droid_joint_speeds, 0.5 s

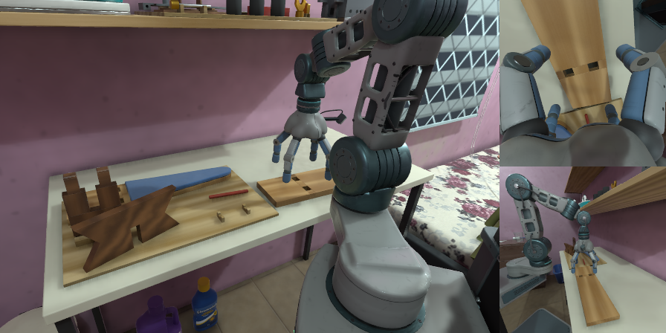R joints 79 -26 -13 135 0 57 -124, 236 -353 79, 0 0 -100, 32 95 0, 141, tips 0 -79 158, 81 0 158, 0 81 158, -81 0 158. Torso joints 489. Base. Camera 173 399 447, 24 -86 -45, -96 -29 3

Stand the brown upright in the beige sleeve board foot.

[-0.72, 0.06, -0.30, -0.06, 0.02, 0.36, 1.35, 0.37, 0.000, 0.037, 0.000, -0.033, 0.000, 0.001, 0.000, -0.035, 0.001, 0.034, 0.000, 0.001, 0.000, 0.000, 0.000, 0.000]
